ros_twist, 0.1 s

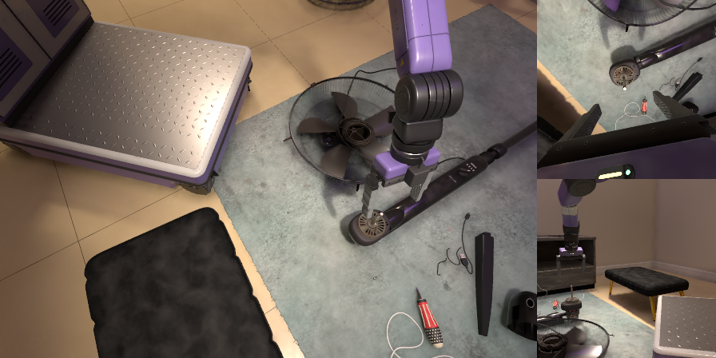R 840 -252 274, 16 -26 -95, 83 55 -1, 110. Camera 642 -551 872, -12 43 -89, 97 24 -1

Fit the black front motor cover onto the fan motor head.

finished: true
